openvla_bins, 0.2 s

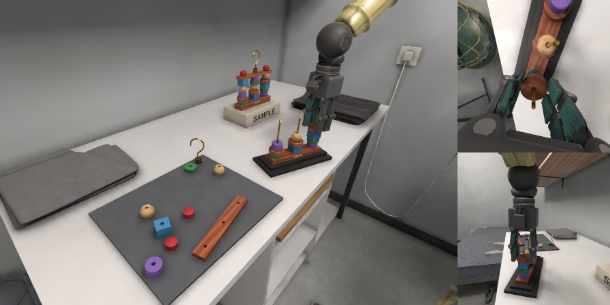R 269 -91 752, -1 86 51, -44 -47 77, 42. Camera 1204, 1 -86 -52

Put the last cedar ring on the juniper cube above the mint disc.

128 128 128 128 130 129 129
